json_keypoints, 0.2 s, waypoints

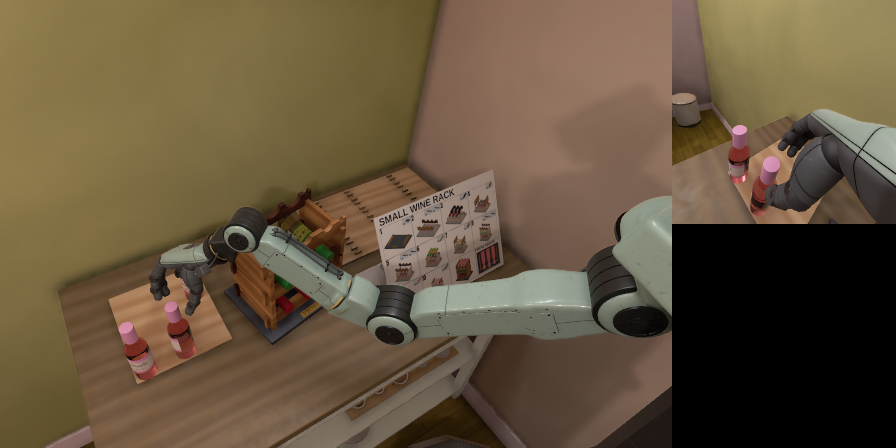R 462 711 195, -23 29 -93, 72 69 4, 59, tips 19 17 149, 31 95 150, 8 95 150, -14 49 79. Base. Camera -182 585 1012, 68 -24 -70, -28 -96 6
{"arm": {"points": [488.9, 676.5, 306.2, 433.5, 683.9, 192.9, 490.3, 738.7, 196.2], "thumb": [19.5, 17.2, 149.1], "index": [30.9, 95.1, 150.1], "middle": [8.3, 95.4, 150.0], "ring": [-13.8, 48.6, 79.3]}, "base": [0.0, 0.0, 0.000]}

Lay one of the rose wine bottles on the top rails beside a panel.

{"arm": {"points": [485.6, 664.6, 301.2, 431.2, 683.1, 188.6, 495.6, 729.0, 192.9], "thumb": [19.6, 17.4, 149.1], "index": [30.9, 94.9, 150.1], "middle": [8.2, 95.0, 149.9], "ring": [-13.7, 48.9, 78.5]}, "base": [0.1, 0.0, 0.000]}
